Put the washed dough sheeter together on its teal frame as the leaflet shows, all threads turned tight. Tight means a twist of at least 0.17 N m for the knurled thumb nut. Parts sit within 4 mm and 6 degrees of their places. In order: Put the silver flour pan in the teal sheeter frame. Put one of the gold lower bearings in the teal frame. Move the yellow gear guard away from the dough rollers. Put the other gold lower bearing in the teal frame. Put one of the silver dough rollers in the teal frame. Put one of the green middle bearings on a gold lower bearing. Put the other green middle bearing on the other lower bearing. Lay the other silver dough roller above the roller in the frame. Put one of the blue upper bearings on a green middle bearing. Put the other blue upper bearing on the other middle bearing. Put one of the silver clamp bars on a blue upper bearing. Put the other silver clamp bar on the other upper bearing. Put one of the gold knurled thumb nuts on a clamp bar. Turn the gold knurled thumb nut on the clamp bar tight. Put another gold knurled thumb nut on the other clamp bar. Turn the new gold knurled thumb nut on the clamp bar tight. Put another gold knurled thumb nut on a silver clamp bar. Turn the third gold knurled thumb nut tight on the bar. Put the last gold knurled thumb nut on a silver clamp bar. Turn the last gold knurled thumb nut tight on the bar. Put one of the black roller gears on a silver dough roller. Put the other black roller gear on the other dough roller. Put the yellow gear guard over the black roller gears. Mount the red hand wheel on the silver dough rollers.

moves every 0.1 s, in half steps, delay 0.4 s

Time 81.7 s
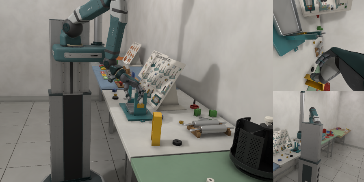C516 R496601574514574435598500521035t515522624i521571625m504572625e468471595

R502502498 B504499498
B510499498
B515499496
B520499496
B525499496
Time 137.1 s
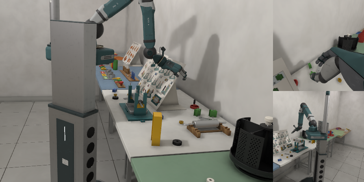C516 R570578620554569548567500426035t515522625i521571625m504572625e502458616

hold
hold
hold
hold
R500500500
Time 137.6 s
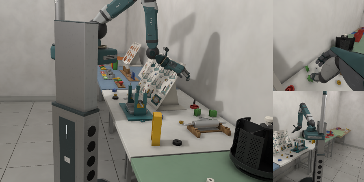C516 R572577618556569546564500423035t515522625i521571625m504572625e503457616

hold
hold
R512516503
R526534505500498500500
R539550507
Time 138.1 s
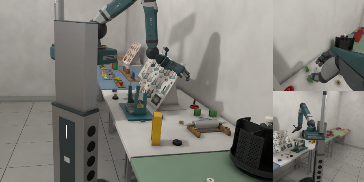C516 R572577617556569546564500423035t515522625i521571625m504572625e503458616

R547560508500496502500
R551568508498496502500
R553572508498496500500
R555574509500496500500
R557572511500496502500
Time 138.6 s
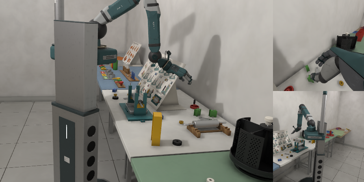C516 R578586618555569547565500424035t515522625i521571625m504572625e512467616

R551566510
R545560508498498500500
R535546506498498500500
R524532505
R512516501500500500500
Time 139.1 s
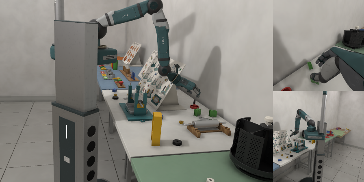C516 R594606622552571548568501426035t515522625i521571625m504572625e522488618

R504504498
hold
hold
hold
R498518498
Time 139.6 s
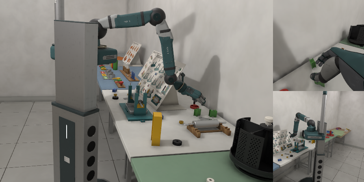C516 R601615623551571549569500427035t515522625i521571625m504572625e525496618

R498536498
R498542498
R500540500t500502500
R498534500t500506499i500498500m500499500
R498524500t500502500m500498500
R500516498t500505499i500497500
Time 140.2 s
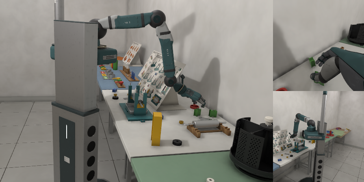C516 R600620623551571549569500427035t515522625i521571625m504572625e526502618

R500510498t500498500i500499500
hold
Ri500501500
Rt500503500i500496500m500496500
hold
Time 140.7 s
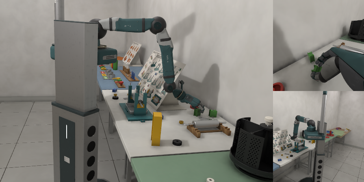C516 R600627623551571549569500427028t515526624i521569625m504570625e527508618

Rt500504500i500496500m500496500
Rt500503500i500496500m500496500
Rt500503500i500496500m500496500
Rt500499500i500501500m500496500
Rt500502500i500498500m499500500
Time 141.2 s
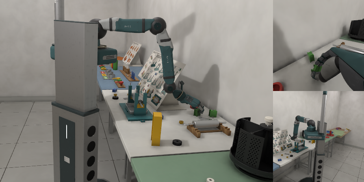C516 R600628623551571549569500427023t515527624i521565625m504566625e527508618

Rt501510498i500494498m500499499
Rt501517495i500489497m500497498
Rt501518494i499489496m500495498
Rt502518495i499488496m500494498
Rt502517495m500493498
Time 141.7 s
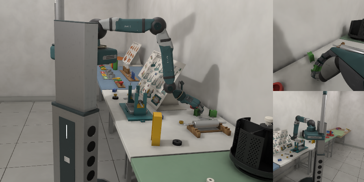C516 R600628623551571549569500427020t515528624i521563625m504564625e527508618

hold
hold
R500476500
R500450500
R500426500
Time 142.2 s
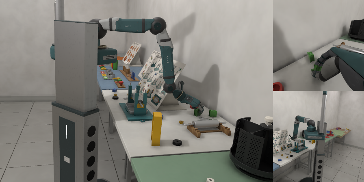C516 R600628623551571549569500427018t515530624i521563625m504563625e527508618

R500408502
R500398504
R499396506
R501394506500498500500
R501394508
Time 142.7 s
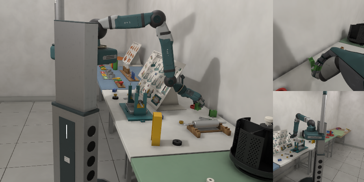C516 R600612623551571548569500427018t515530624i521563625m504563625e525494618

R499394510
R497394512500498500500
R496394516500496500500
R498396520
R497398528500494500500
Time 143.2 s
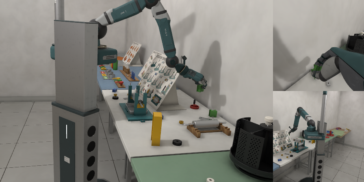C516 R600583624551571549569500428018t515530624i521563625m504563625e513469619

R492402535500492502500
R486414551500490500500
R482432566500488500500
R476460584500484500500
R468486597500482500500
